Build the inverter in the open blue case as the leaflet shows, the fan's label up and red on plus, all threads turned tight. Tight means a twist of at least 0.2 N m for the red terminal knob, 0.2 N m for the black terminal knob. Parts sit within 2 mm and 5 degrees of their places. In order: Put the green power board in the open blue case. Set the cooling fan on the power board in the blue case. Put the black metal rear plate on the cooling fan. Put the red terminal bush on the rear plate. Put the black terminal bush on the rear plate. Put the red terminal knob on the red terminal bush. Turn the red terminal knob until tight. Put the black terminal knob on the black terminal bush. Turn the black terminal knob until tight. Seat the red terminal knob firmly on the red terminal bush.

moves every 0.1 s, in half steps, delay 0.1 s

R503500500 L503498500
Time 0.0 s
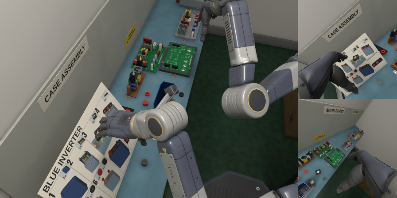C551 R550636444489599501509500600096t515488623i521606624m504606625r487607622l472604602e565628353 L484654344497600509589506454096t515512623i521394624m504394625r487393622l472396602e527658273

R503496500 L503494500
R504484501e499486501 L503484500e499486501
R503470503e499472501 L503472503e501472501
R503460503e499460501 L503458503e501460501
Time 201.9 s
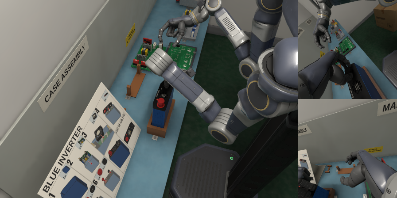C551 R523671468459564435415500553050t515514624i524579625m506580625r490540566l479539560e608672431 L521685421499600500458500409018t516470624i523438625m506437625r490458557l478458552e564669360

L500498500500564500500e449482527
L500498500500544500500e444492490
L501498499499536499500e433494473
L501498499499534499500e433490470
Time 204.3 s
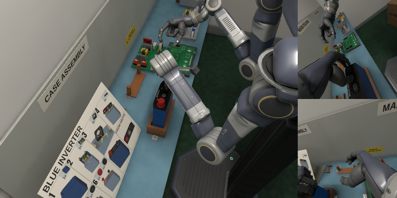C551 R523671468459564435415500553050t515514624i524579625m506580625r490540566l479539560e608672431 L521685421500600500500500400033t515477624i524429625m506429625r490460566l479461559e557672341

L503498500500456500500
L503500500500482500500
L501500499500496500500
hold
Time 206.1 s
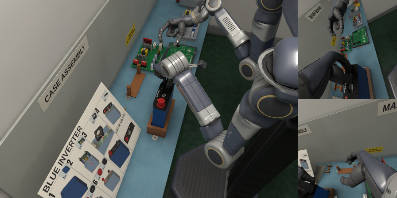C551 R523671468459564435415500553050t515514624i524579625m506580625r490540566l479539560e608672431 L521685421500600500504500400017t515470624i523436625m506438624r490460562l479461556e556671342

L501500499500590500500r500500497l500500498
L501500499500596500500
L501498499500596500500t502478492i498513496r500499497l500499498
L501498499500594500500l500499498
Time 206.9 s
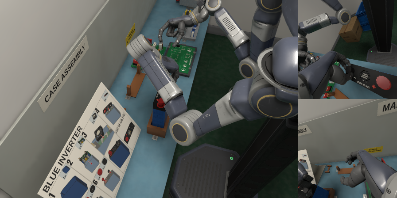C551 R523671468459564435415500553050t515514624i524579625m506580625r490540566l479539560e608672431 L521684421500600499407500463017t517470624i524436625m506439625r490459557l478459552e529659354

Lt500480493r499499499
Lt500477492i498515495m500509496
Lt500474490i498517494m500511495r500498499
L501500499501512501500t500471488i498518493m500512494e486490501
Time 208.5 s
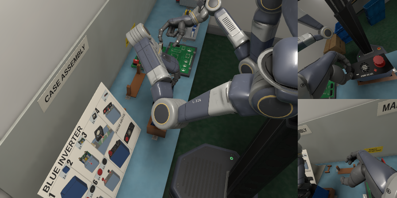C551 R523671468459564435415500553050t515514624i524579625m506580625r490540566l479539560e608672431 L521684422500600500400500507016t517469624i524436625m506439624r490457556l478458551e518649358

hold
L500498497500518500500e488482508
L500498497500530500500e477468514
L500498497500522500500
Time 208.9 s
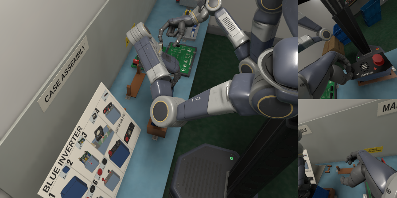C551 R523671468459564435415500553050t515514624i524579625m506580625r490540566l479539560e608672431 L521684421500600500402500518016t517469624i524436625m506440624r490457556l478458551e515646359

hold
Lt498472488i498518493m499511495
hold
L501500499501504501500
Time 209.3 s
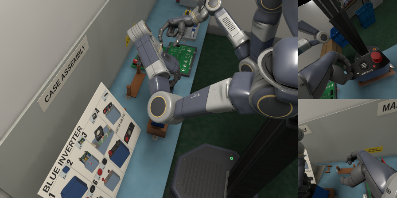C551 R523671468459564435415500553050t515514624i524579625m506580625r490540566l479539560e608672431 L521684421500600500402500521016t517469624i525436625m505440624r490457556l478458551e515645360

L501498499501518501500e489482509
L501498499500528500500e481470515
L501498499500520500500
L501498499500508500500
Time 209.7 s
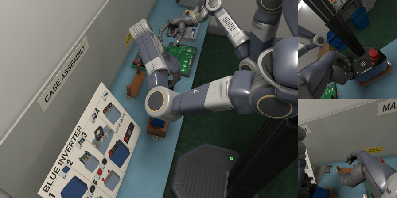C551 R523671468459564435415500553050t515514624i524579625m506580625r490540566l479539560e608672431 L521685422500600500406500534015t517468624i525436625m505440624r490457556l478458551e512642362

hold
Lt497473489m500510496
L500498497500504500500
L501498499500516500500e489480509
L501498499501528501500
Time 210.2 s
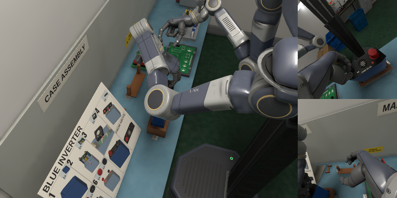C551 R523671468459564435415500553050t515514624i524579625m506580625r490540566l479539560e608672431 L521685421501600500407501537015t517468624i525436625m505440625r490457556l478458551e512640363

L500498497501522501500e491480513
hold
hold
Lt496473489i496519493
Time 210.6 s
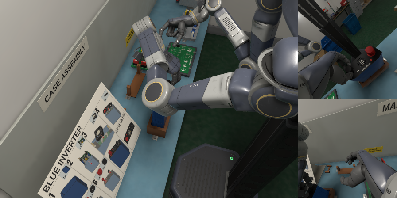C551 R523671468459564435415500553050t515514624i524579625m506580625r490540566l479539560e608672431 L521684422500600500412500547015t517468624i525436625m505440625r490457556l478458551e511638364

L501498499500504500500
L501498499500518500500e494482513
L501498499500528500500e488470519
L501498499499520501500
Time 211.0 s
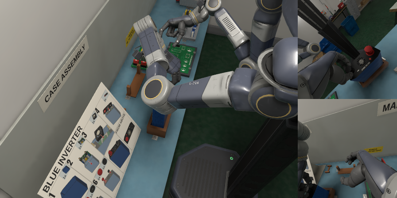C551 R523671468459564435415500553050t515514624i524579625m506580625r490540566l479539560e608672431 L521684422500600500418500557015t517468624i525436625m505440625r490457556l478458551e509634366

hold
L500498497501504501500t495473489m501510496
hold
hold
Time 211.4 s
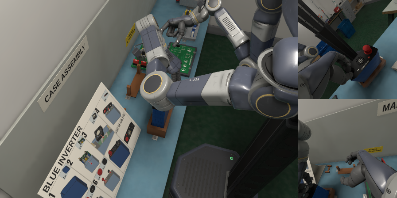C551 R523671468459564435415500553050t515514624i524579625m506580625r490540566l479539560e608672431 L521684422500600500420500559016t517468624i525436625m505439625r490457556l478458551e509634366

L501500499500512500500e495484509
L501500499500524500500e491470516
L501498499500530500500t494473488e491466519
L501498499500528500500e494470519
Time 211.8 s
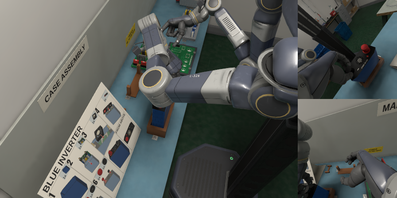C551 R523671468459564435415500553050t515514624i524579625m506580625r490540566l479539560e608672431 L521684422500600500428500570016t517468624i525436625m505439625r490457556l478458551e508629369

L500500497500518500500
L500500497
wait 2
Lt496486495i498510497m501505498
Lt501500500i500501500m500501500
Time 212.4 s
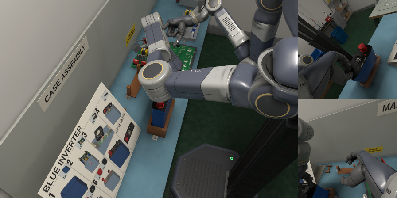C551 R523671468459564435415500553050t515514624i524579625m506580625r490540566l479539560e608672431 L521684422500600500433500575016t517469624i525436625m505439625r490457556l478458551e507627370

Lt500501500i500499500m500499500
Lt499502500i500497500m500497500
L500500497t498503500i500497500m500495500
Lt498507500i500493500m500491500r500501502l500501501
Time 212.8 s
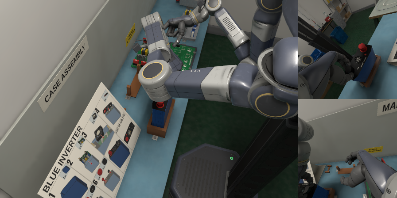C551 R523671468459564435415500553050t515514624i524579625m506580625r490540566l479539560e608672431 L521685422500600500434500575022t518472624i525432626m505436625r490457556l478458551e507627370

Lt498506500m501490500r500504504l501502505
Li499497500m501492500r500501505l500501504
Lt498502500i499501500m501498500r500501503l501502504
Lm500501500r500499504l500501504
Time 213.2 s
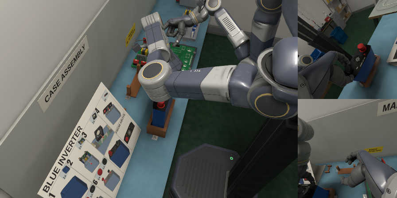C551 R523671468459564435415500553050t515514624i524579625m506580625r490540566l479539560e608672431 L521685422500600500434500575035t516477624i524427626m506427625r490459560l478460555e507627370

L501484499t499502500i500499500m500501500l501501504e493484499
L501458499500498500500m500499500r500499503l500499503e483460498
L500450494500488500500r500500502l501500502e477454490
L498460487500474500500l500500501e476464476
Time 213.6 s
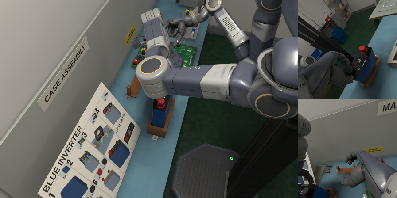C551 R523671468459564435415500553050t515514624i524579625m506580625r490540566l479539560e608672431 L521678422500600500431500573037t515479624i524427626m506427625r490458564l479461559e504620369

L497474479500466500500r500501501e475474462
L494482473500464500500r500501501e475476453
L493486469500462500500e476480449
L493490469501462499500e480488445
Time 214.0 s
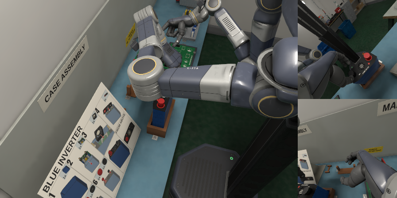C551 R523671468459564435415500553050t515514624i524579625m506580625r490540566l479539560e608672431 L519673417499600499414500552038t515479624i524426626m506426625r490459566l478461560e499615360

L493492469501464499500
L491494468500464500500
L492498466500464500500
L492500466500464500500
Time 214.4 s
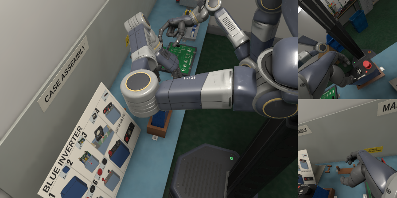C551 R523671468459564435415500553050t515514624i524579625m506580625r490540566l479539560e608672431 L517672410500600500403500526038t515479624i524426626m506426625r490460566l478461560e496616346

L493500469500464500500e498504439
L493502469500464500500
L491504468500464500500
L491506468500462500500
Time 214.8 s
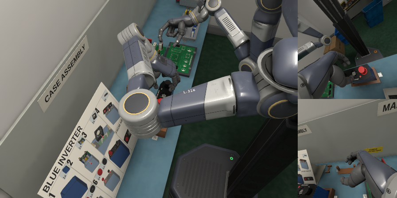C551 R523671468459564435415500553050t515514624i524579625m506580625r490540566l479539560e608672431 L515673403500600499400500499038t515479624i524426626m506426625r490460566l478461560e497618332

L493510469500462500500
L494514473500464500500
L496518478500466500500
L498524485500470500500
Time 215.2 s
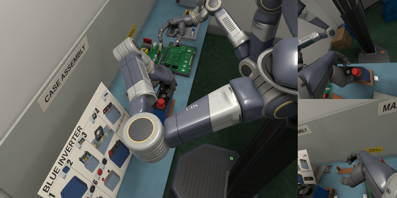C551 R523671468459564435415500553050t515514624i524579625m506580625r490540566l479539560e608672431 L513676398500600499404500471038t515479624i524426626m506426625r490460566l478461560e500623320

L500534492500480500500
L501542499
L503536500501498501500
hold
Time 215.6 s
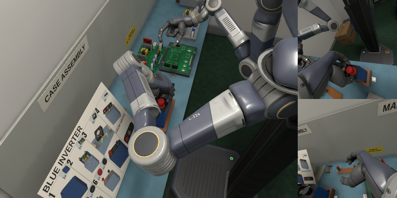C551 R523671468459564435415500553050t515514624i524579625m506580625r490540566l479539560e608672431 L513684397500600500407500462038t515479624i524426626m506426625r490460566l478461560e503628317

L501502499
hold
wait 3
L503498503
hold
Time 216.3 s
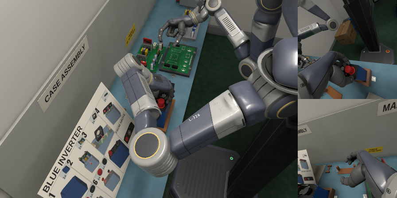C551 R523671468459564435415500553050t515514624i524579625m506580625r490540566l479539560e608672431 L513684397500600500407500462038t515479624i524426626m506426625r490460566l478461560e503628317

hold
hold
Lt500496500i500506500m500505500
hold
Li500506500m500505500
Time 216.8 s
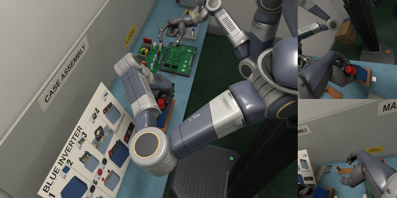C551 R523671468459564435415500553050t515514624i524579625m506580625r490540566l479539560e608672431 L513684397500600500407500462031t515476624i524431626m506430625r490460566l478461560e503628317

Lt500497500i500506500m500505500
Lt500497500i500506500m500505500
Lt500497500i500502499m500505500
L501500499t500497500m500505500
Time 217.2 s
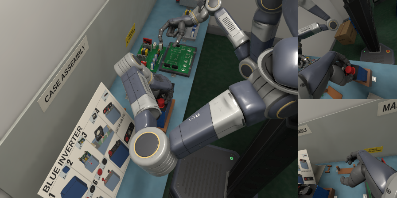C551 R523671468459564435415500553050t515514624i524579625m506580625r490540566l479539560e608672431 L513684397500600500407500462023t515473624i524435626m506436625r490460566l478461560e503628317

Lt500497500i499500499m500505500
Lt500496500m500500499
Lt500501500i499500500m500501499
Lt501490497i499505499m500507497r500500499l501500499
Lt502480493i499511497m499513495r500500497l501500497
Lt502480493
Lr500500497l501500497
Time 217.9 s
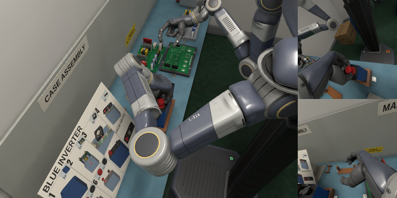C551 R523671468459564435415500553050t515514624i524579625m506580625r490540566l479539560e608672431 L513684397500600500407500462018t516469623i524435625m506438625r490460564l479461558e503628317

L501498499500504500500r500500497l501500497
L501498499500514500500
L501498499500524500500r500500497l500500498
L501498499500532500500t501482494l500500498
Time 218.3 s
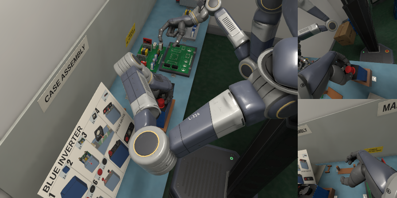C551 R523671468459564435415500553050t515514624i524579625m506580625r490540566l479539560e608672431 L513684397500600500406500467017t516469623i524435625m505438625r490460561l479461555e503628318

L501498499500536500500t500480494i498511497r500499497
L501498499499534501500t499477492i498513496m500511495l500499498
L501498499499530501500t499474490i498515495m500512495e488484532
L503498497500528500500t499473489i498516494m500512494r499499499
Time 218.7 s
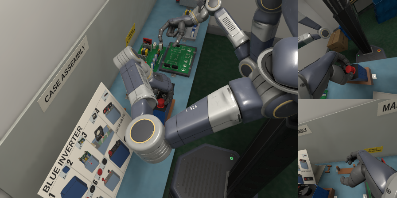C551 R523671468459564435415500553050t515514624i524579625m506580625r490540566l479539560e608672431 L513684398500600500400500493016t518468624i523434625m505440624r491459557l479460552e500625327

L501498496500520500500t498474489r499499499l500499499
Lm500510495
hold
Lt497475489i498517494r500499499l500499499
